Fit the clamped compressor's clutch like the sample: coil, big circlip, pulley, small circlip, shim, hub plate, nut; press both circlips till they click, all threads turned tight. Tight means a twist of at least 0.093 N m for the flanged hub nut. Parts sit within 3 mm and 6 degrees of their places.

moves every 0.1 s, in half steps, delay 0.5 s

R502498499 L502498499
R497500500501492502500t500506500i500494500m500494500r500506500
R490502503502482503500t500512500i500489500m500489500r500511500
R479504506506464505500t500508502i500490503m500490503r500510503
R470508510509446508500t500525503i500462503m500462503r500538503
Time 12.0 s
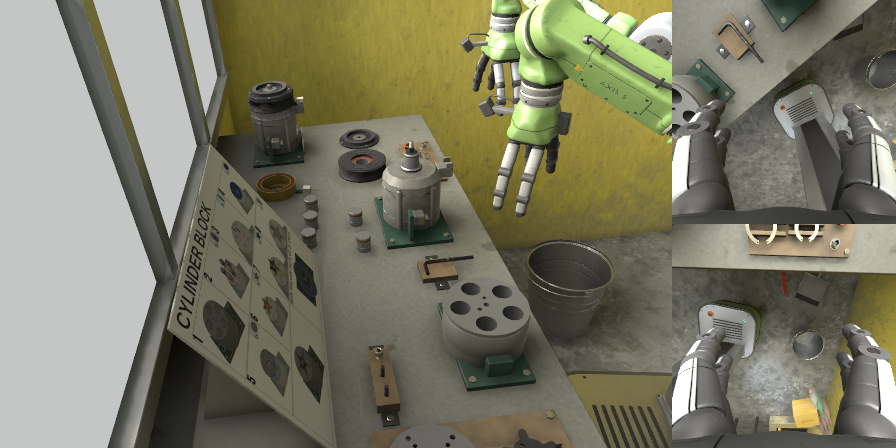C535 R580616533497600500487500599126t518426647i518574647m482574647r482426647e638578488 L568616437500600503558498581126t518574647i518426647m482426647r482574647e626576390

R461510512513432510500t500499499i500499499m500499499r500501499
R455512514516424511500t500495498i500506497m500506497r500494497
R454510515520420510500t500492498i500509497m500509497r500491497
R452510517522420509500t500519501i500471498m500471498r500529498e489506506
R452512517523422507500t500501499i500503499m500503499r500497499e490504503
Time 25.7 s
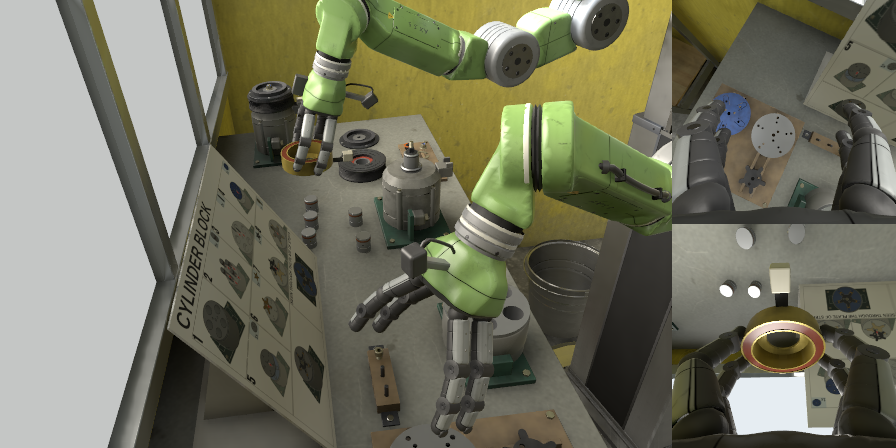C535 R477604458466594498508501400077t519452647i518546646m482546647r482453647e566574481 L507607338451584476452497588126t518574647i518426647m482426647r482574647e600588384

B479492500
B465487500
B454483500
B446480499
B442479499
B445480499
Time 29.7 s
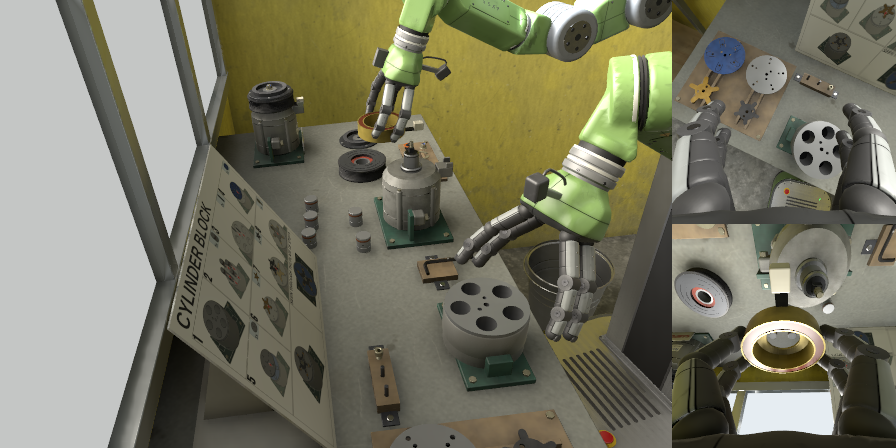C535 R513604483466594498508500400077t519452647i518546646m482546647r482453647e602575508 L542607364451584476452497588126t518574647i518426647m482426647r482574647e635588411

R511536495t499516498i501472496m501472496r501531496
R502542501
R501540502
R502534501
R502528501
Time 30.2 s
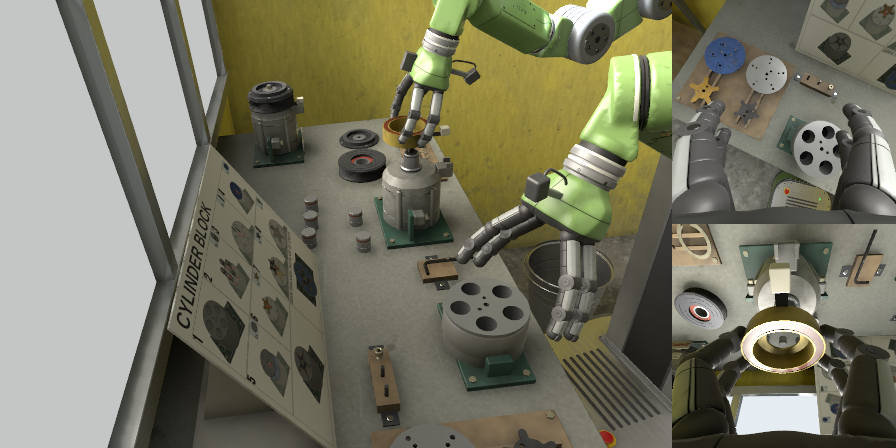C535 R524605476466594498508501400077t519452647i518546646m482546647r482453647e610577508 L542607364451584476452497588126t518574647i518426647m482426647r482574647e635588411

R502522501
R501516502
R502516501
R502514499
R502508501
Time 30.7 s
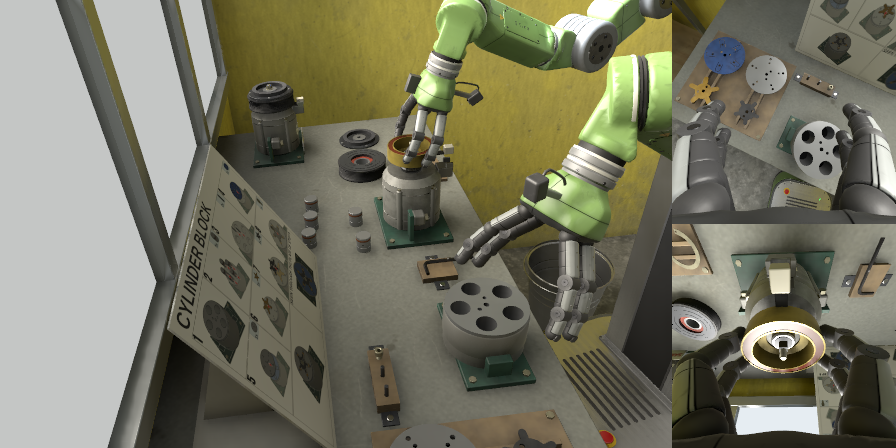C535 R525615476466594498508501400077t518452647i518546646m482546647r482453647e613581508 L542607364451584476452497588126t518574647i518426647m482426647r482574647e635588410

hold
R502500501
hold
hold
hold
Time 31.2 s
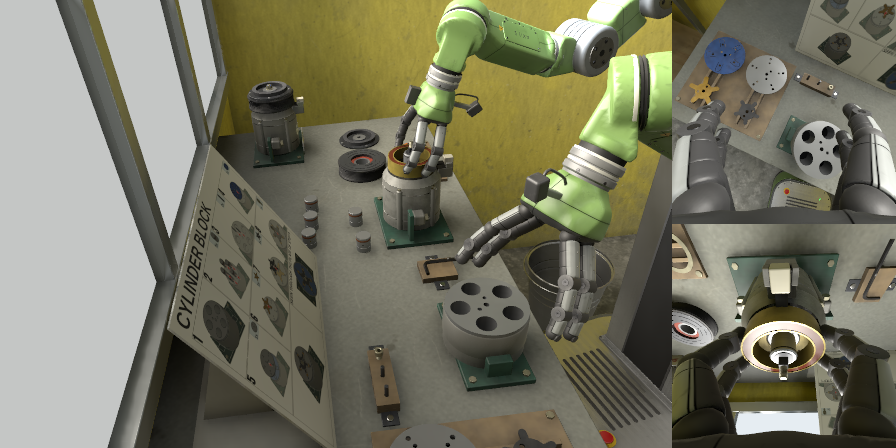C535 R526620475466594498508500400077t518452647i518546646m482546647r482453647e614584509 L542607364451584476452497588126t518574647i518426647m482426647r482574647e635588410

hold
R503498503
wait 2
Rt500512500i501479498m501478498r501524498
R502496501t500504500i500493500m500493500r500508500
Rt500499500i500501500m500501500r500499500
Rt500499500i500501500m500501500r500499500
Rt500498500i500501500m500501500r500498500
R501498502t500498500i500502500m500502500r500498500
Rt500495500i500506500m500506500r500495500
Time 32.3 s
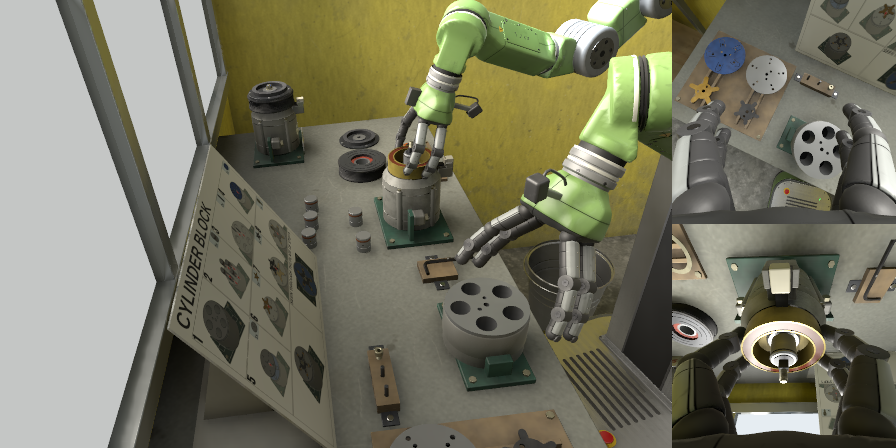C535 R526621476466594498508500400077t518452647i518546646m482546647r482453647e614584509 L542607364451584476452497588126t518574647i518426647m482426647r482574647e635588410

Rt500491500i500511500m500511500r500490500
Ri500509500m500509500r500492500
hold
hold
R504496501t500502500i500499500
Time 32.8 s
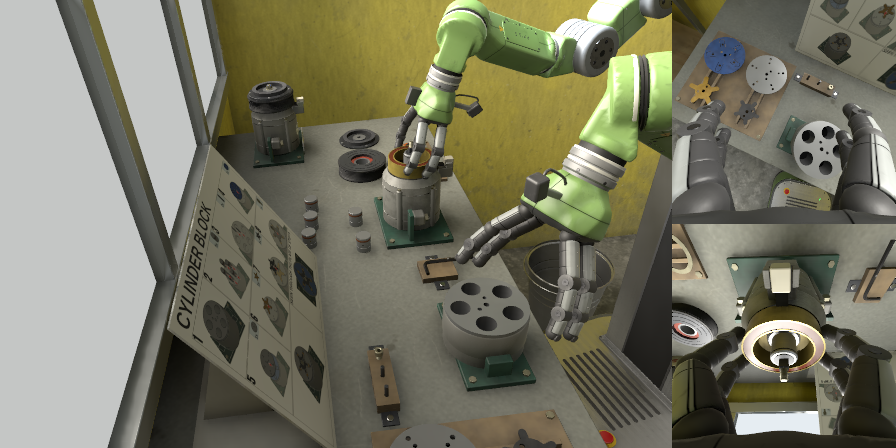C535 R526620476466594498508500400083t518450647i518549646m482549647r482450647e614584509 L542607364451584476452497588126t518574647i518426647m482426647r482574647e635588411

R509482502t500512500i500494500m500494500r500506500
R513466503t500513500i500488500m500489500r500511500
R519448503i500488500m500489500r500511500
R525438508500504500500t500504500i500488500m500489500r500511500
R524438529495518495500t500502500i500488500m500489500r500512500
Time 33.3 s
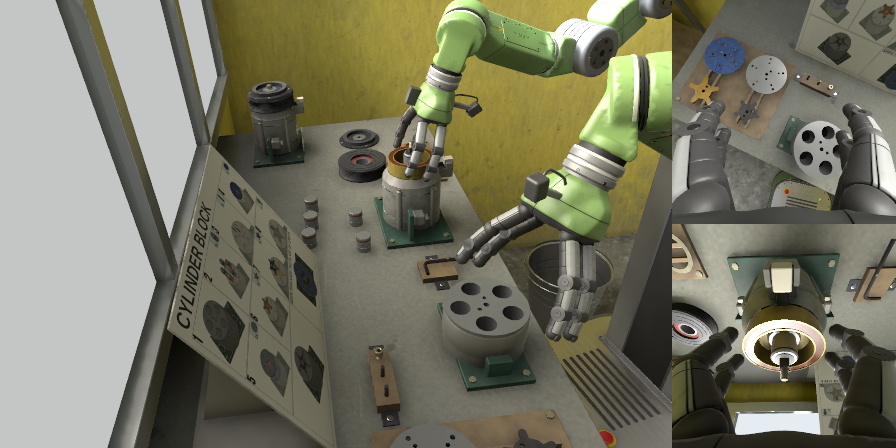C535 R526620476466594498508500400101t518441647i518559647m482559647r482441647e614584509 L542607364451584476452497588126t518574647i518426647m482426647r482574647e635588411

R523446554489534491500t500503500i500488500m500488500r500512500
R514462583484552486500t500506500i500495500m500489500r500511500
R506478604483566482500t500508500i500495500m500495500r500505500
R498500615483572482500t500510500i500496500m500496500r500504500
R497522611485574481500t500512498i500480496m500482496r500518496
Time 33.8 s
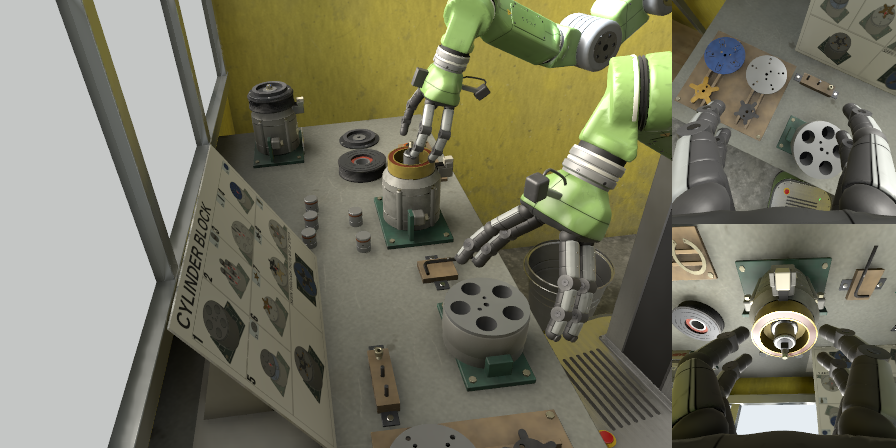C535 R529610476466594498507500400075t518454647i518546647m482547647r482453647e615580509 L542607364451584476452497588126t518574647i518426647m482426647r482574647e635588410

R507552585486576481500t500501500i500498500m500498500r500502500
R518574559489576482500t500506499i500494499m500493499r500506499
R526594543493576483500t500499501i500508502m500507502r500492502e512538507
R528604536493576483500m500505501r500495501
R529602531496570485500i500505501
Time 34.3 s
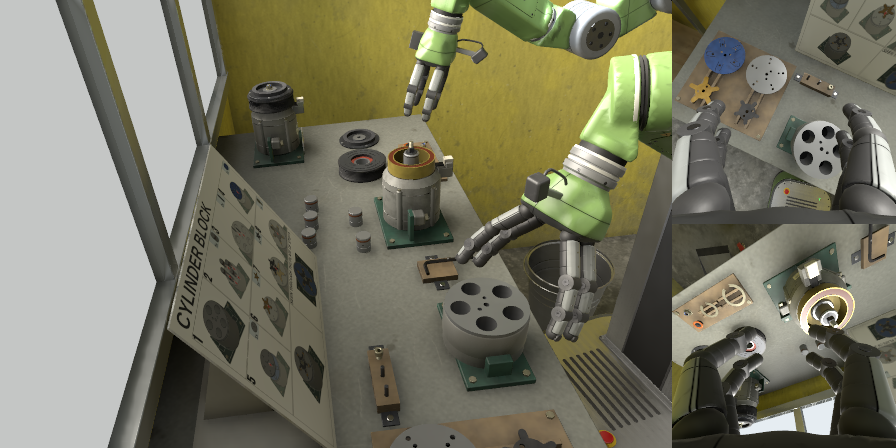C535 R532602498476597498461489409055t518463647i518535647m482535647r482466647e614576513 L542607364451584476452497588126t518574647i518426647m482426647r482574647e635588410

R524588529499562488500
R520566521499546490500
R514542513500530494500
R508520506501514498500
hold
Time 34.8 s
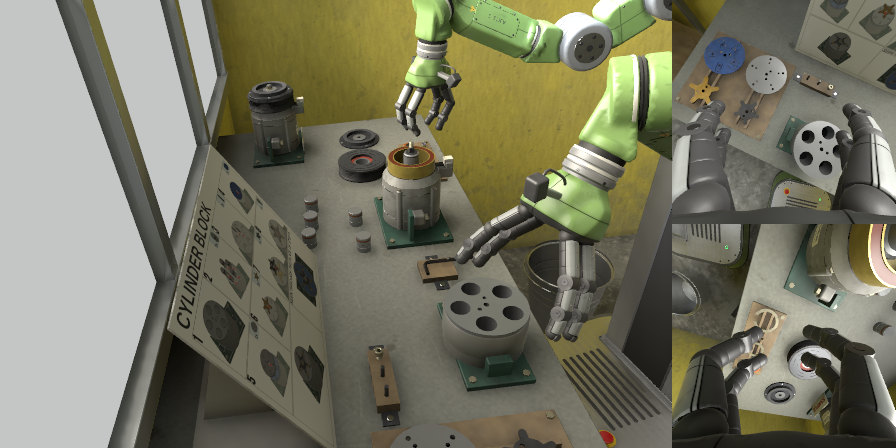C535 R537623514492600499410493456045t518469647i518530647m482530647r482470647e615584517 L542607364451584476452497588126t518574647i518426647m482426647r482574647e635589410

hold
hold
hold
hold
hold
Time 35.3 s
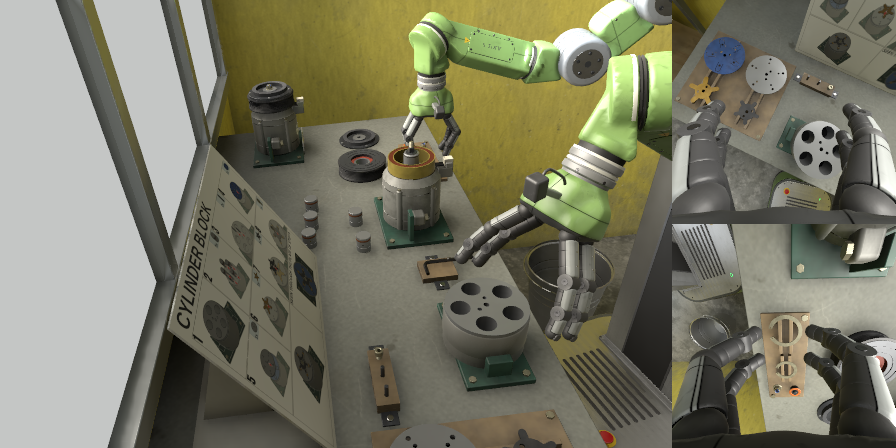C535 R541639518500600500400500492048t518468647i518532647m482532647r482468647e617591517 L542607364451584476452497588126t518574647i518426647m482426647r482574647e635588410

R501514502500494500500
R499530502500488500500
R499538502498488501500
R499536502498492501500
R501534502
R502528499
R502516499
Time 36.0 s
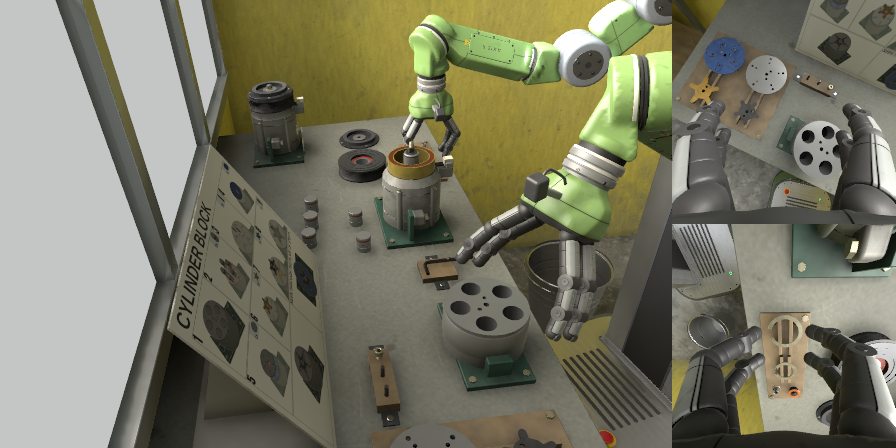C535 R541641519500600500401500489048t518468647i518532647m482532647r482468647e617592517 L542607364451584476452497588126t518574647i518426647m482426647r482574647e635588410

hold
hold
hold
Rt500506500i500494500m500494500r500506500
Rt500512500i500488500m500488500r500512500
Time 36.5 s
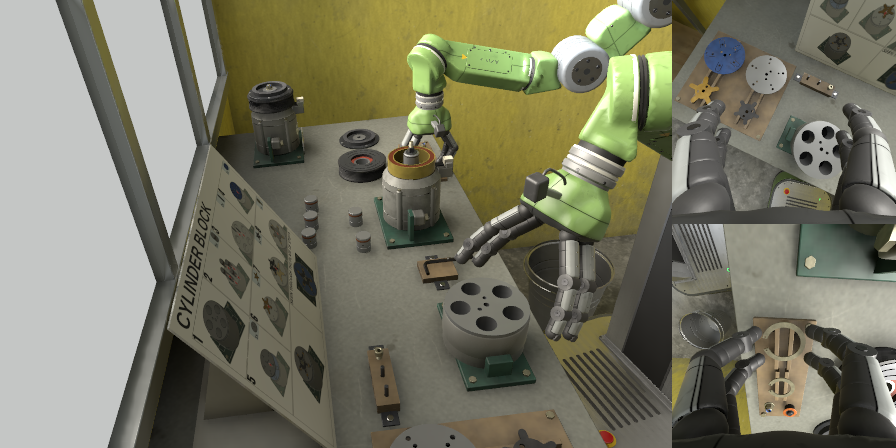C535 R540649519500600500401500484048t518468647i518532647m482532647r482468647e617595517 L542607364451584476452497588126t518574647i518426647m482426647r482574647e635588410

Rt500512500i500488500m500487500r500512500
Rt500512500i500487500m500487500r500513500
Rt500505498i500494498m500493498r500507498
Rt500507497i500489496m500489496r500511496
Ri500488495m500488495r500512495
hold
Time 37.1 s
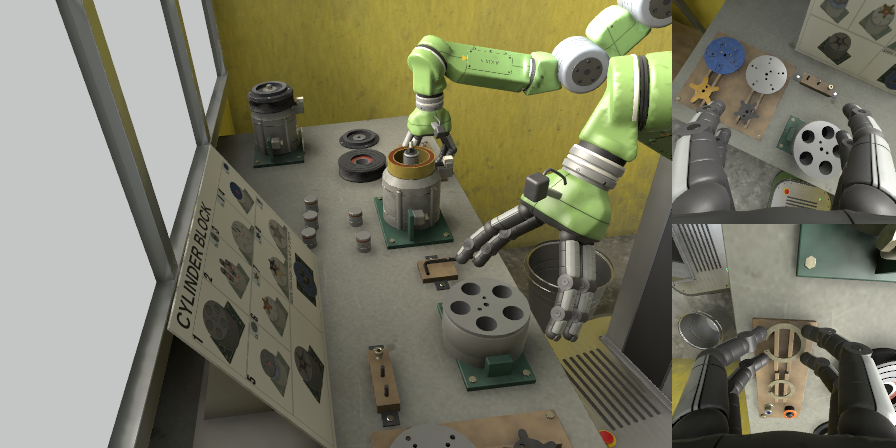C535 R540650519500600500401500484033t518476647i518525647m482526647r482475647e617595517 L542607364451584476452497588126t518574647i518426647m482426647r482574647e635588410

hold
R502496501
R502486501
R502468499
R501452496
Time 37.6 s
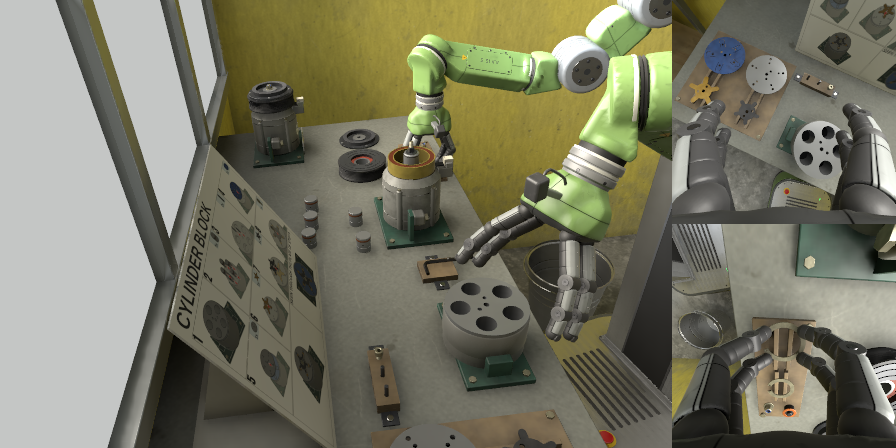C535 R540649519500600500401500484027t519479647i518523647m482523647r482477647e617595517 L542607364451584476452497588126t518574647i518426647m482426647r482574647e635588410

R495438483
R492428469500502500500
R486416458500504500500
R482406451
R482402449500504500500
R483402447
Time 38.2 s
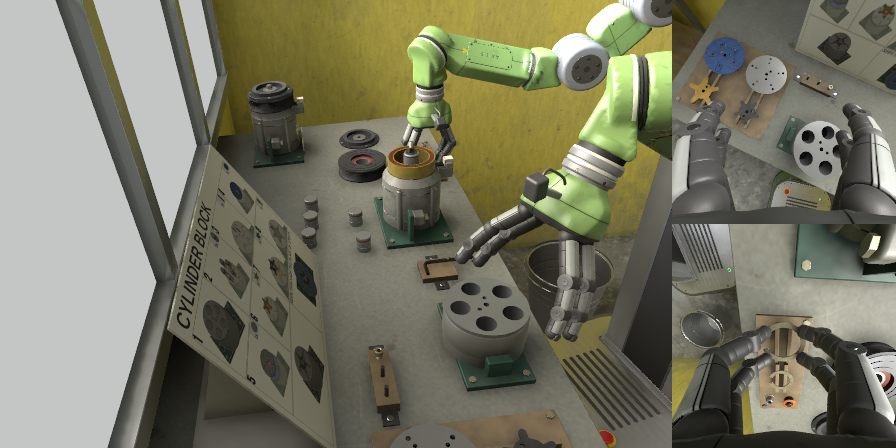C535 R540644518500600499401500484027t519479647i518522647m482522647r482477647e616593517 L542607364451584476452497588126t518574647i518426647m482426647r482574647e635588410

R482408443500504500500
R478414435500504500500
R475436422499504498500e459434472 Le498502501
R471458408499504498500
R470480407500504500500
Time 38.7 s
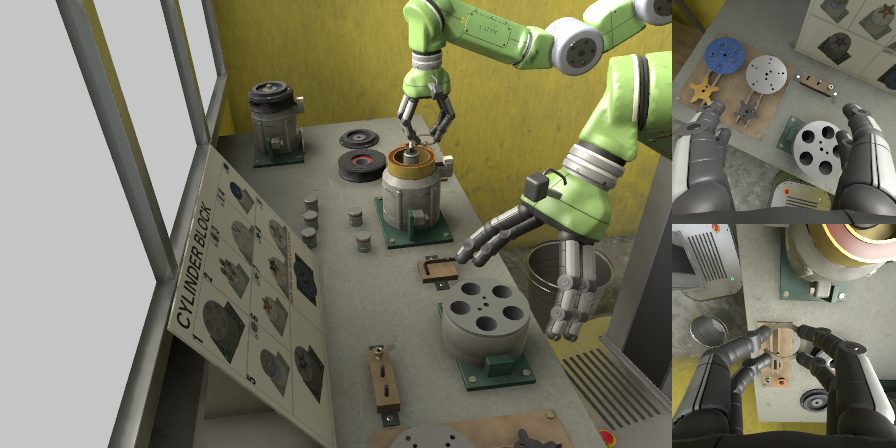C535 R536621508499600500401499487027t519479647i518522647m482522647r482477647e609583515 L542607364451584476452497588126t518574647i518426647m482426647r482574647e635588410

R473496416e463490462 Le498502501
R484512442499502502500e477498477
R492520471e493504489 Le500494500
R500518492
hold
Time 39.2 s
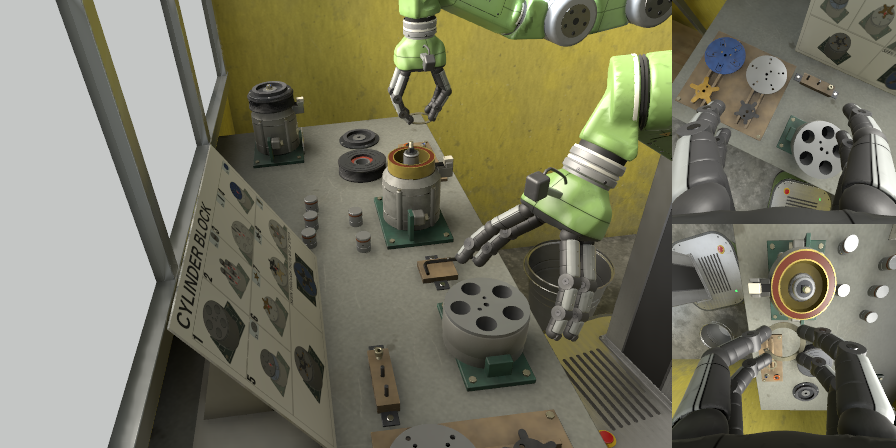C535 R530603489501600500400501490027t519479647i518522647m482522647r482477647e599567508 L542607364451584476452497588126t518574647i518426647m482426647r482574647e635589410

R503502503498500501500
R501498502
hold
hold
hold
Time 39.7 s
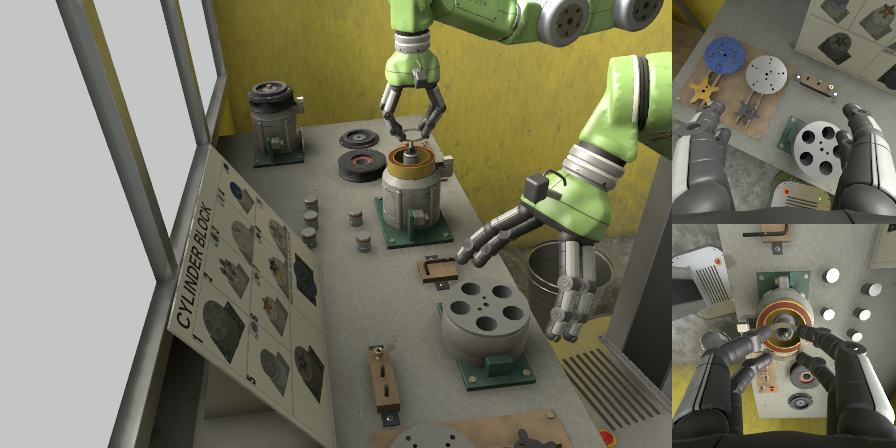C535 R525605475500600501400500492027t519479647i518522647m482522647r482477647e594565502 L542607364451584476452497588126t518574647i518426647m482426647r482574647e635588411

hold
hold
R501512502
R499526502e499510502
R501534502e502512501
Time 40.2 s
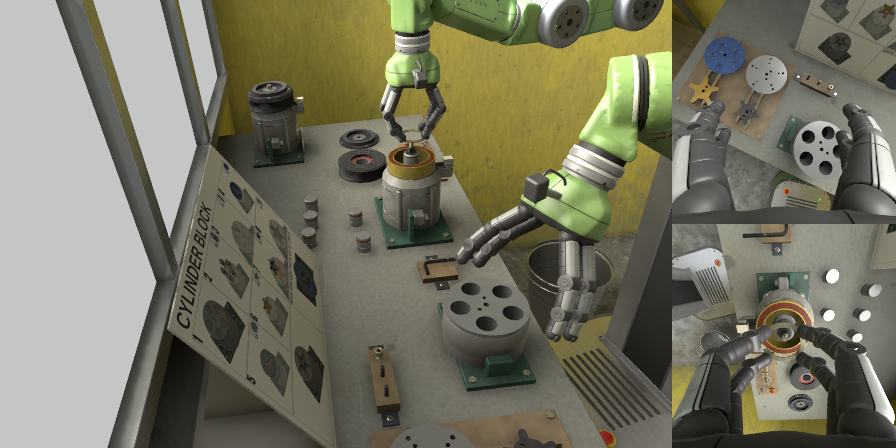C535 R525605475500600500400500492027t519479647i518522647m482522647r482477647e594566503 L542607364451584476452497588126t518574647i518426647m482426647r482574647e635588411

R502532499
R502532501
R502528501
R502518501
hold
hold
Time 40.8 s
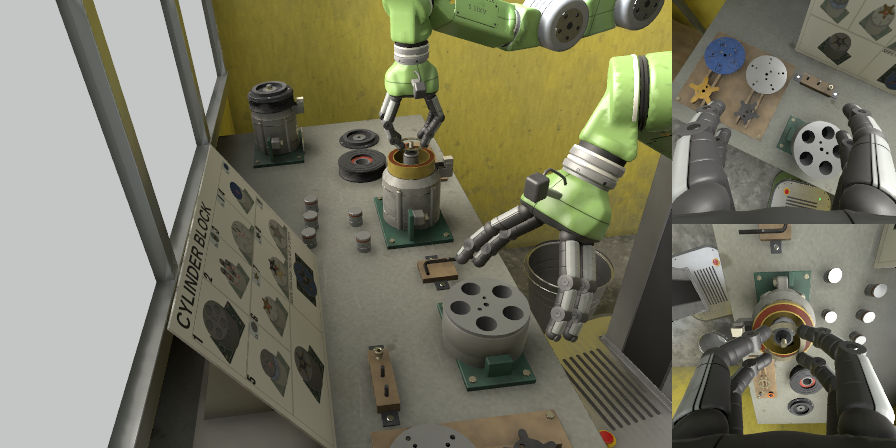C535 R525610476500600500400500492027t519479647i518522647m482522647r482477647e594568503 L542607364451584476452497588126t518574647i518426647m482426647r482574647e635588411

hold
R502496501t500506498i500490497m500490497r500511497
Rt500501499i500496498m500496498r500505498
R502496501t500495499i500503499m500503499r500498499
R502496501t500493500i500506500m500506500r500495500
R502494501t500493501r500495500
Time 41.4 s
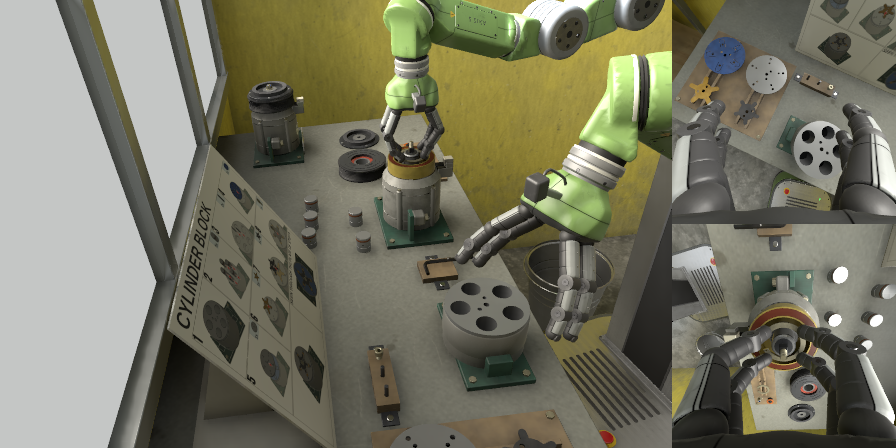C535 R525615475500600500400500492027t519479647i518522647m482522647r482477647e595571503 L542607364451584476452497588126t518574647i518426647m482426647r482574647e635588411

R502492501
R502490501t500499500r500499500
R502490501
R501492502
hold
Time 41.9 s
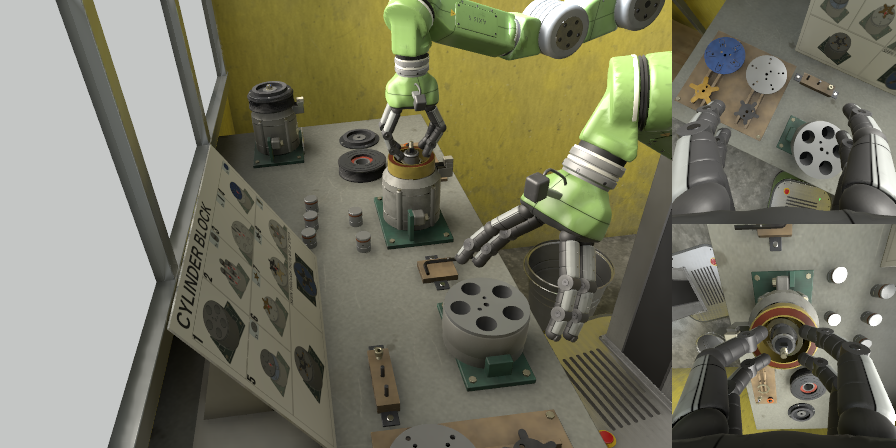C535 R525615475500600500400500492036t519474646i518526646m482526646r482474647e595571503 L542607364451584476452497588126t518574647i518426647m482426647r482574647e635588411

hold
hold
Rt500479500i500521500m500506500r500479500
Rt500471501i500528500r500472500
Rt500480502i500527500r500477501
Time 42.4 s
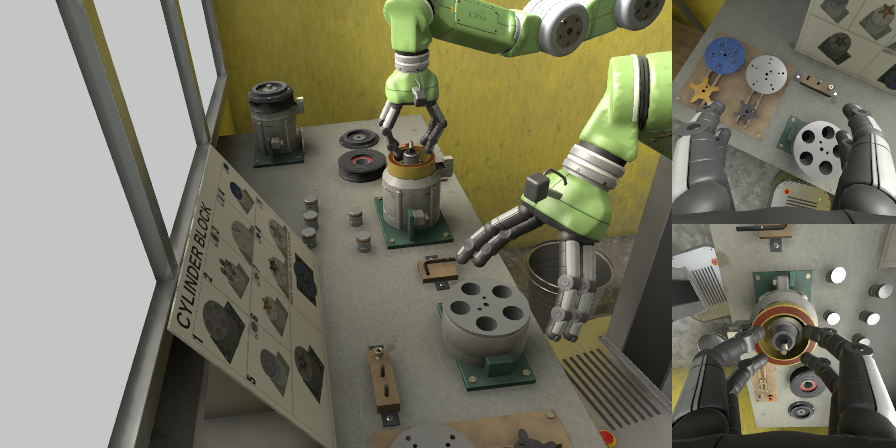C535 R525613476500600500400500492040t519472647i518528647m482528647r482472647e595570503 L542607364451584476452497588126t518574647i518426647m482426647r482574647e635588411

Rt500488501i500518499r500486500
Rt500490501i500513499r500490501
Rt500489500i500510499m500501500r500491500
Rt500489499r500491500
Rt499488498r500491499
Rr500491499
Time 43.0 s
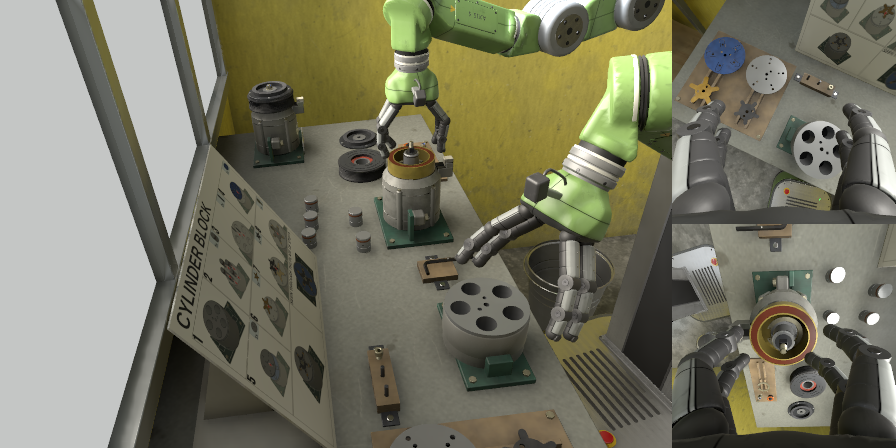C535 R525613476500600500400500492093t519446648i518555647m482533647r482447648e595570503 L542607364451584476452497588126t518574647i518426647m482426647r482574647e635588411

Rt500496499r500492499
hold
hold
R519498503502500499500
R539498506503500497500
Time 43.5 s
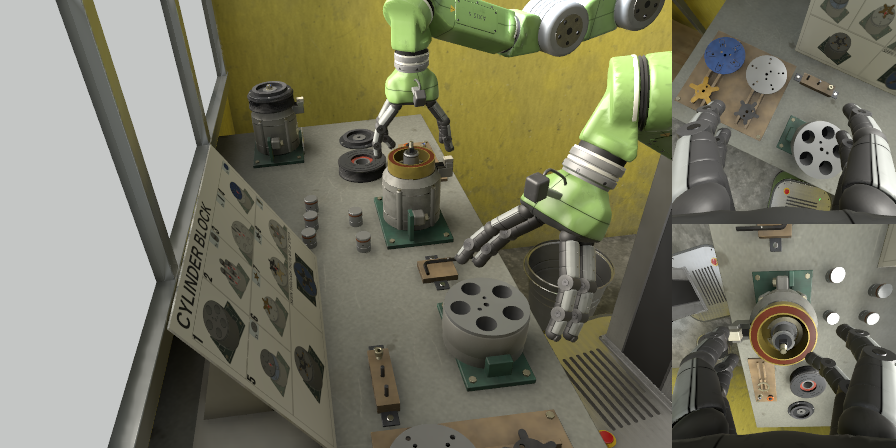C535 R525613476500600500400500492122t518428647i518567646m482534647r482432648e595570503 L542607364451584476452497588126t518574647i518426647m482426647r482574647e635588411

R554496508505500495500
R558498509507500494500
R541512507
R520526505
R505530503501500498500
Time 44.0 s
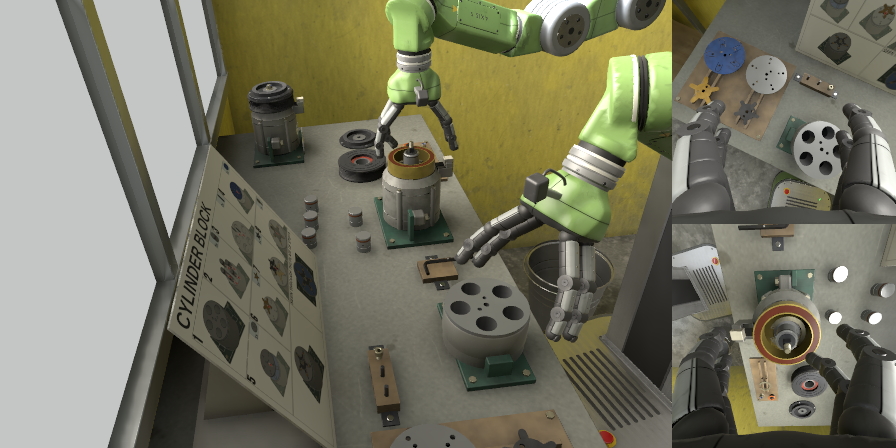C535 R527613476500600501400500492124t519427647i518567646m482534647r482426647e596570503 L542607364451584476452497588126t518574647i518426647m482426647r482574647e635588411

R501526502
R501520502
R502516501
R506512500
R506506498
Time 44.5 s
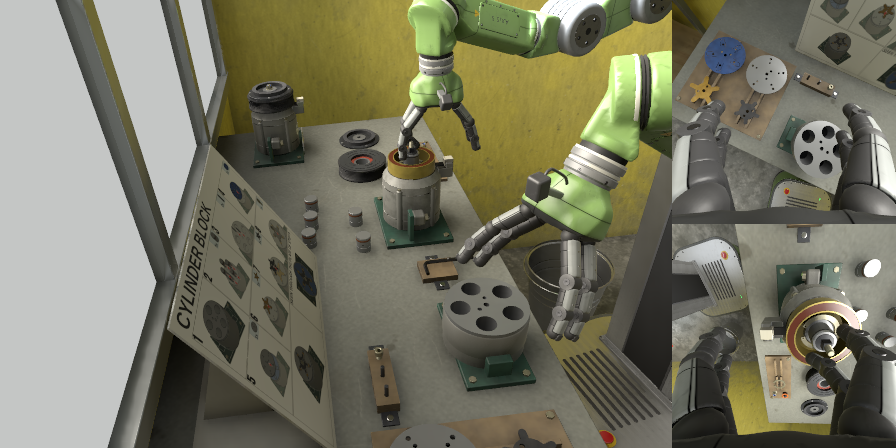C535 R537616478503600504400504492124t519427647i518567646m482534647r482426647e603572505 L542607364451584476452497588126t518574647i518426647m482426647r482574647e635588411

R506506498i500500501
R505506496
R507506496i500498502m500498500
R507504494m500497500
R507500494i500496501m500496500
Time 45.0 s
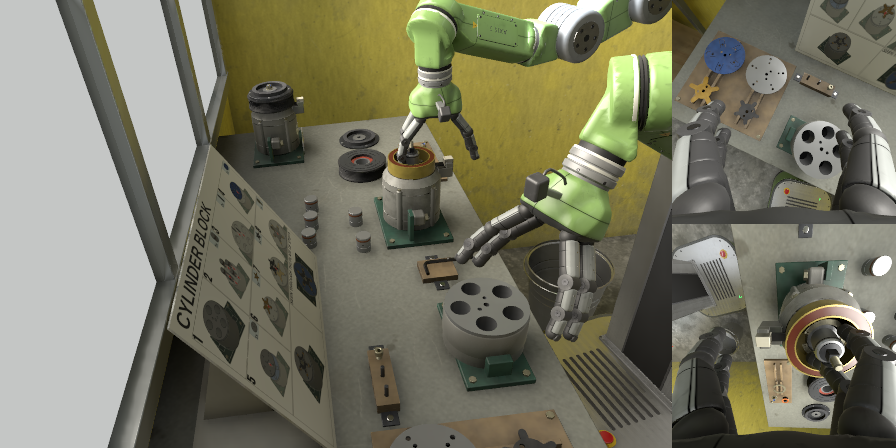C535 R537620478503600505400504492125t519427647i518568646m482535647r482426647e604575505 L542607364451584476452497588126t518574647i518426647m482426647r482574647e635588411

R507494496i500495501m500494500
R507488496i500493500m500493500
R505484496m500493500
Ri500495499m500495499
R505494496i500498499m500498499
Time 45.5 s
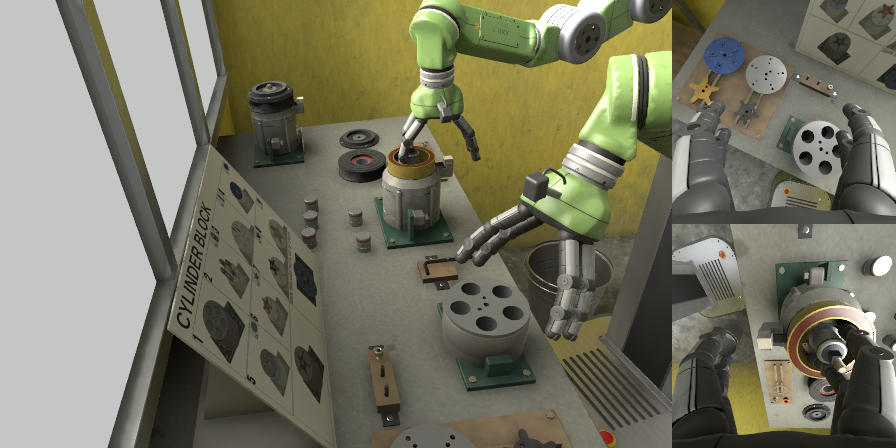C535 R537620477503600505400503493126t519427647i518569647m482536647r482426647e604575505 L542607365451584476452497588126t518574647i518426647m482426647r482574647e635588411

hold
hold
hold
hold
hold
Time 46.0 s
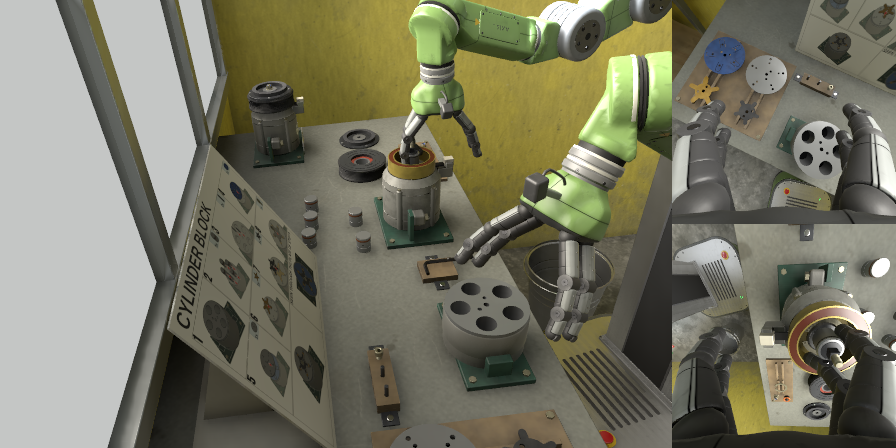C535 R538618477504600505400504493122t519426647i518565646m482531647r482426647e604574505 L542607364451584476452497588126t518574647i518426647m482426647r482574647e635588411

R500502500
R498508501e498500501
R501514502e500504500
R502518501i500504502m500506501e500506500
R502520499i500500503m500510501
R502518499i500498504m500512502
R502518499i500499503m500512501
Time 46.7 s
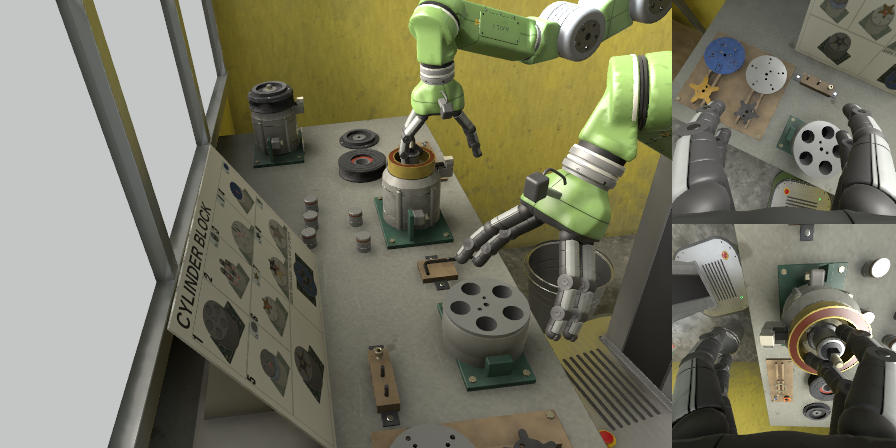C535 R537619477503600505400504493122t519427647i518565645m482530646r482426647e604574505 L542607364451584476452497588126t518574647i518426647m482426647r482574647e635588411

R502524499i500498502m500512501
R500528500i500498500m500512501
R499532498i500500498
R499536498i500504496m500512501
R500540500i500504495m500513501
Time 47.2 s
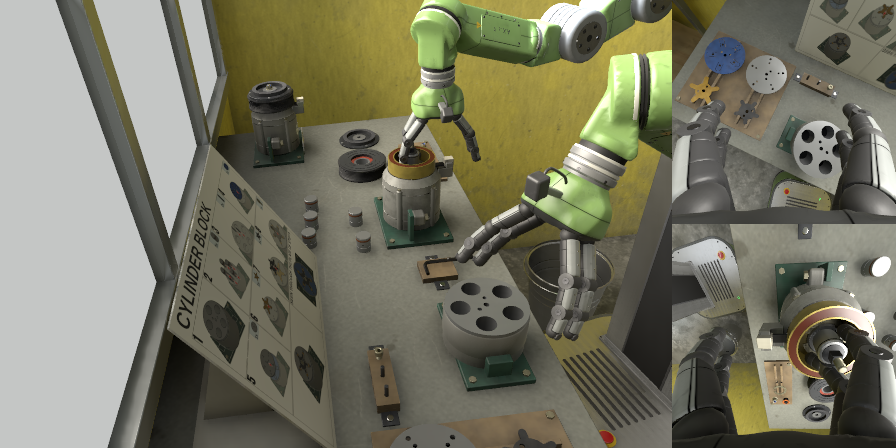C535 R537621477502600504400502493125t519427647i518568648m482534647r482426647e605575505 L542607365451584476452497588126t518574647i518426647m482426647r482574647e635588410

R502538499
hold
Ri500495505m500502505
Ri500490507m500498505
Ri500490507m500495505
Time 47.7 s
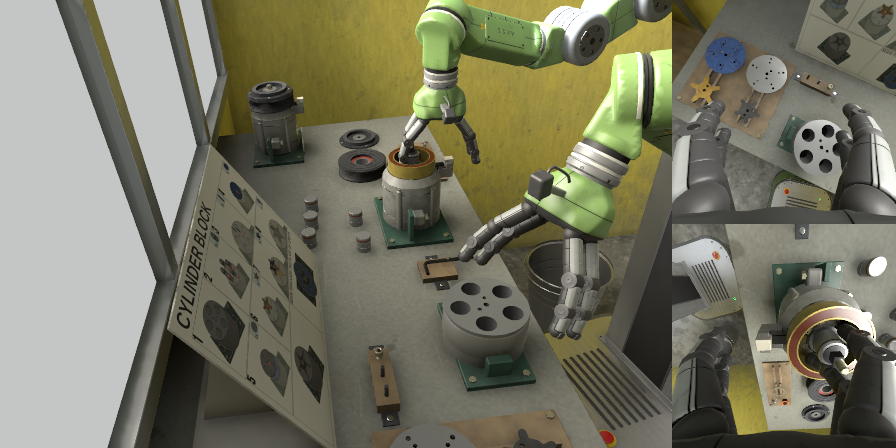C535 R537621477498600504400499493125t519427647i518568646m482533646r482426647e605577506 L543607365451584476452497588126t518574647i518426647m482426647r482574647e635588410

Ri500489506
Ri500491504m500501505
Ri500494501m500506504
R498502499500500500500i500500498m500513504
Ri500509494m500519503
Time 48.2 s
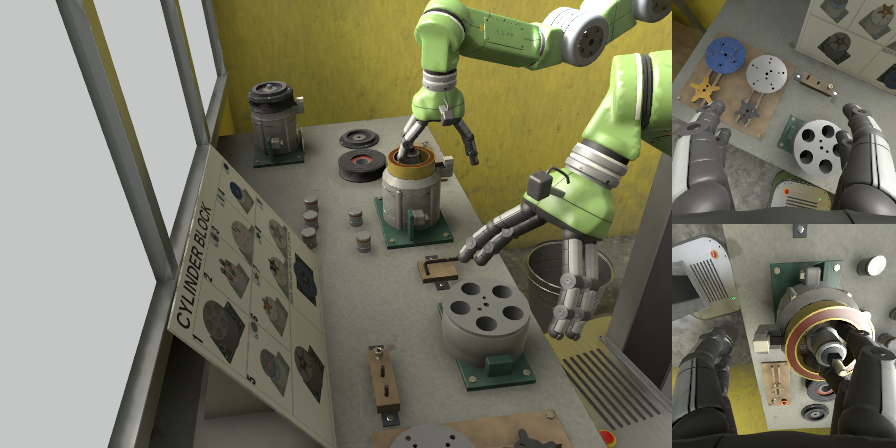C535 R537622477498600504400498493124t519427647i518567647m482530645r482426647e605577505 L543607365451584476452497588126t518574647i518426647m482426647r482574647e635588410

Ri500510493m500524500
Ri500507496m500520498
Ri500507496m500518497
Ri500506499m500517497
R497504497501496496500i500505501
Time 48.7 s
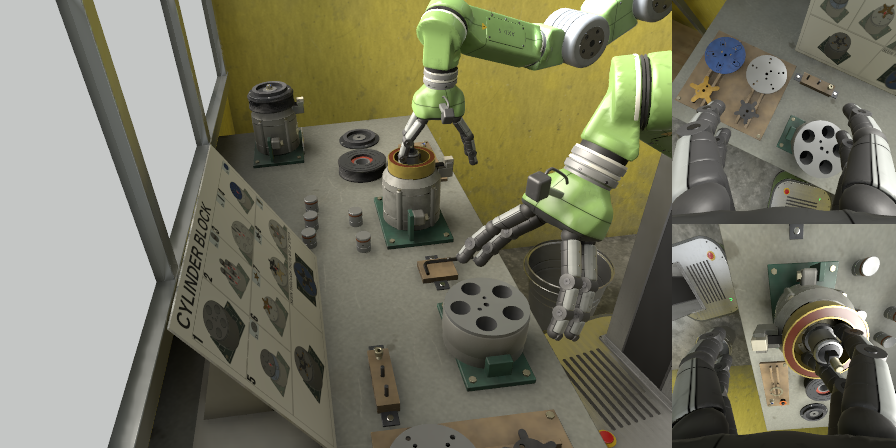C535 R536621477495600503400495494121t519427647i518564649m482531649r482426647e606578506 L542607364451584476452497588126t518574647i518426647m482426647r482574647e635588410

R503512495501494487500i500500503m500512500
R505520495502494483500i500498503m500509502
R507526494m500502504
R505532495499496490500i500495503m500494505
R505538495i500492502m500489505
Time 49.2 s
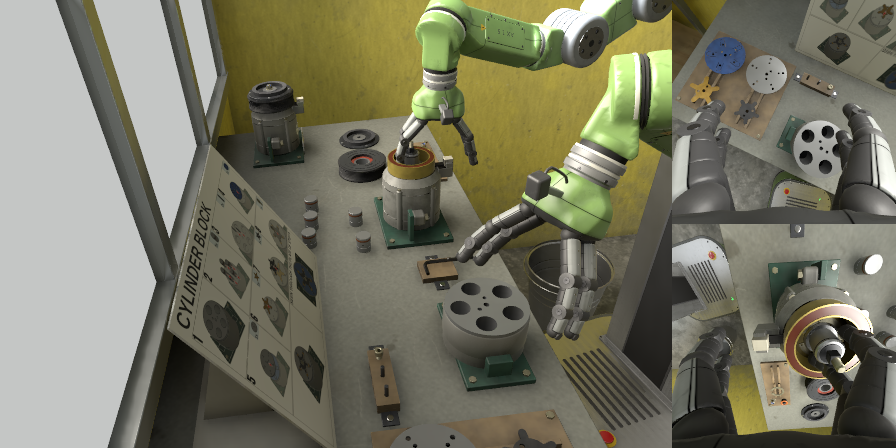C535 R536622478497600504400497494126t519427647i518569645m482537645r482426647e606578506 L542607365451584476452497588126t518574647i518426647m482426647r482574647e635588410

R507542494i500491501m500488505
Ri500497498m500488504
Ri500501497m500491504
Ri500505496m500494503 L498502499
Ri500510496m500498502
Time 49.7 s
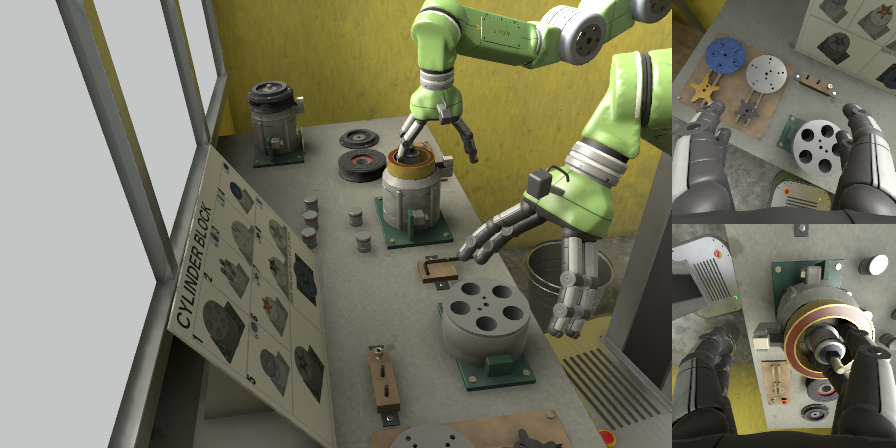C535 R536621478500600504400500493125t519426647i518568648m482536646r482426647e604576505 L543607365451584476452497588126t518574647i518426647m482426647r482574647e635588410

Ri500508498m500499501
Ri500501501
Rt500499500i500498501m500498501
Rt500498500i500499501m500499502
Rt500497500i500500501m500500502
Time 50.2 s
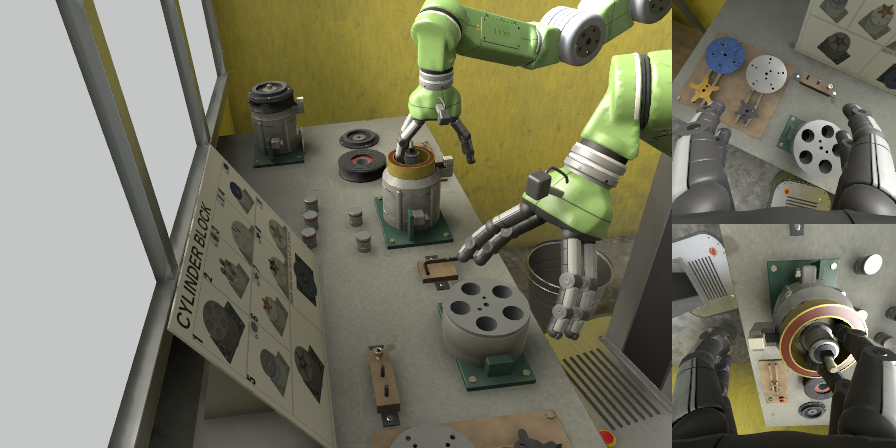C535 R535621478498600506400499493119t519426647i518562646m482532647r482426647e604576505 L543607365451584476452497588126t518574647i518426647m482426647r482574647e635588410

R513540494i500502501m500501503
Rt500500499i500506501m500508503
Rt500502500i500510500m500517502
Ri500510500m500523502
R507540494500496484500t500501500i500509499m500532501
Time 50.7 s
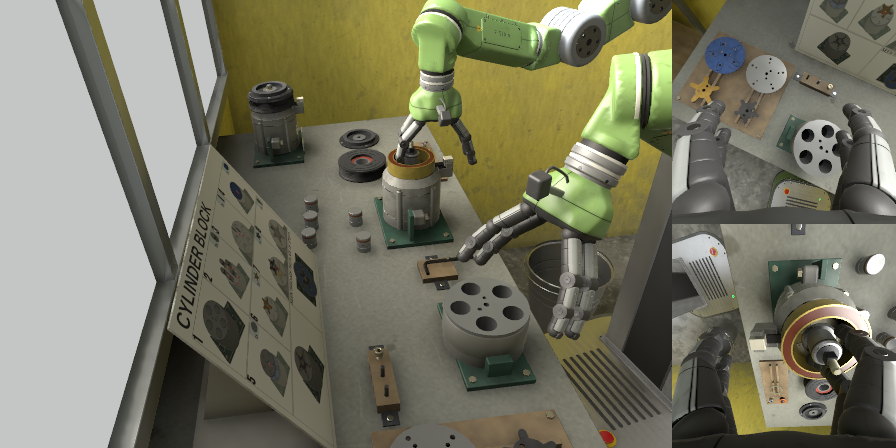C535 R536622478498600505400499493123t519425647i518564646m482534645r482426647e604577505 L543607365451584476452497588126t518574647i518426647m482426647r482574647e635588410

Ri500507498m500539498
Ri500506498m500549494
Rm500552491
Rm500552490
Ri500504498m500553488
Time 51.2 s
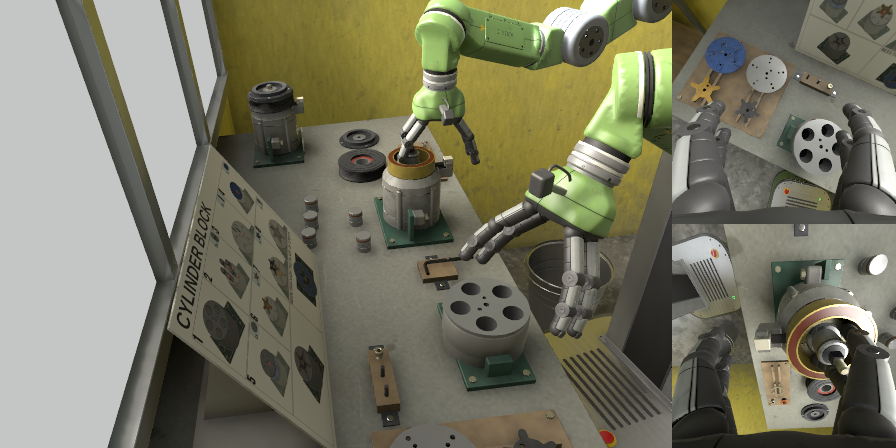C535 R537622478498600504400499493126t519425647i518572648m482540645r482426647e605577505 L543607365451584476452497588126t518574647i518426647m482426647r482574647e635588410

R493542496i500504497m500554485
R493528496i500503497m500557482
R491510496m500559479
R486486495i500499500m500559475
R484456494i500497501m500543477
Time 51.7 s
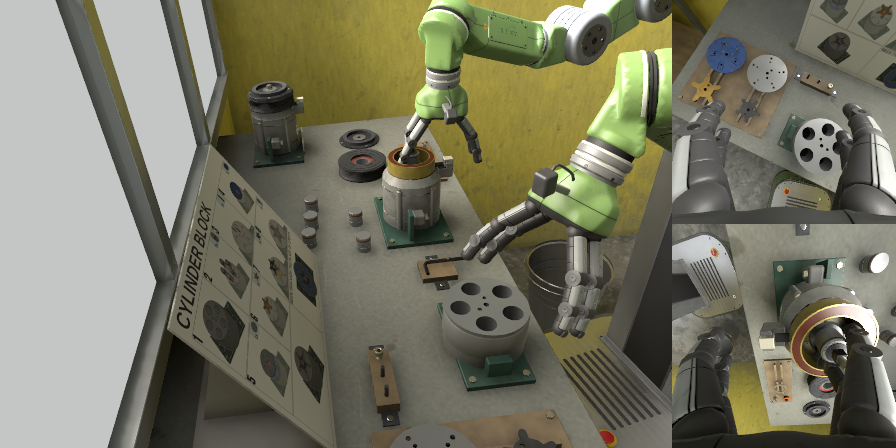C535 R538621478498600506400498494126t519426647i518576647m482543649r482426647e605577505 L544606365450583476452497588126t518574647i518426647m482426647r482574647e635588410

R485428504i500501500m500529482
R478424516499490502500m500530480
R459446538498474509500i500507497m500515489
R442482559502460514500i500502499m500491505
R431510575504452515500m500485509
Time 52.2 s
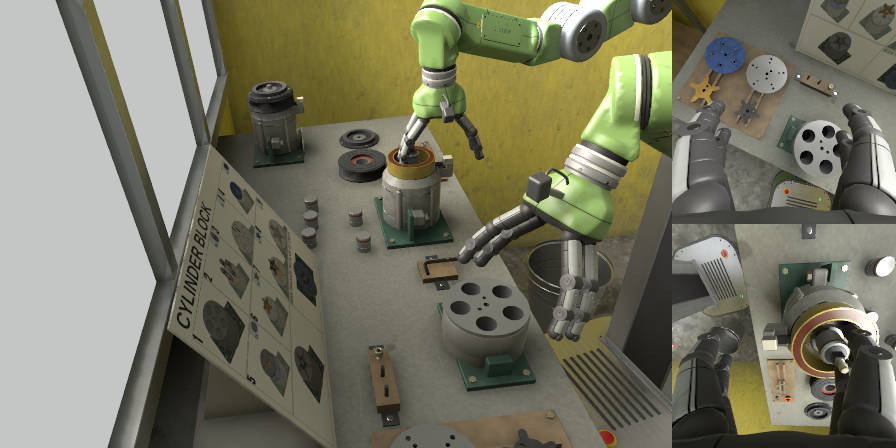C535 R538619477505600506400506493126t519426647i518571647m482571649r482426647e603574504 L542607364451584476452497588126t518574647i518426647m482426647r482574647e634588410

R433530582504448515500i500499500m500487506
R445550586507442517500t500501500
R456566589510440520500m500499499
R463574591514442519500m500498500
R463574593515444519500
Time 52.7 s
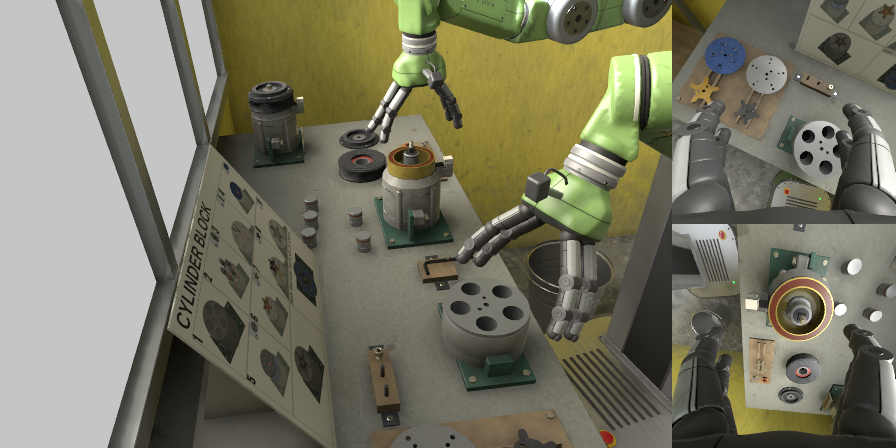C535 R527607485499600506404500472126t519425646i518575646m482586642r482426647e598565505 L542607364451584476452497588126t518574647i518426647m482426647r482574647e635588410

R463576593515444519500
R462574589517446516500
R466568582519450516500
R471558570516458514500
R481542551513470511500
